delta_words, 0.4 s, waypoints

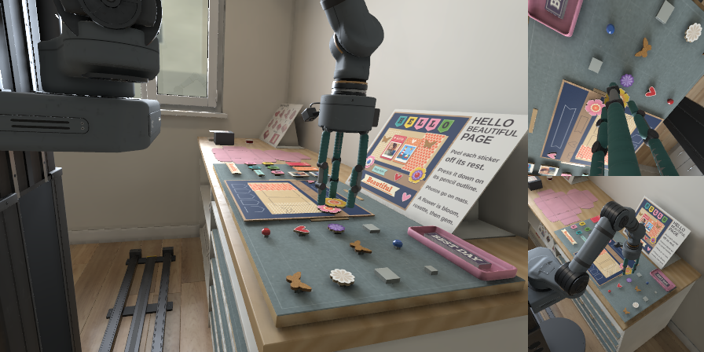R 157 173 549, 0 100 0, -10 0 -100, 50. Base. Camera 251, 2 25 97, 100 -7 0

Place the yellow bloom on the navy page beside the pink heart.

R left 25 away 113 ccw 38 tipleft 1 close 4 B500500500
